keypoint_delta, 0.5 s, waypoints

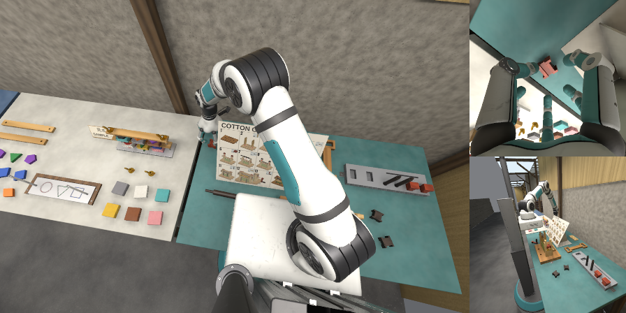R -106 840 511, -2 100 -6, -25 -7 -97, 60, tips 0 -37 147, 50 -17 147, 23 31 147, -22 31 147, -50 -16 147. Base. Camera 1723, 0 90 43, 100 0 0

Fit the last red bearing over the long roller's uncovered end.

R495559496504501501498499494t500500499i500500500m500499500r500500500l500500500 B500500500
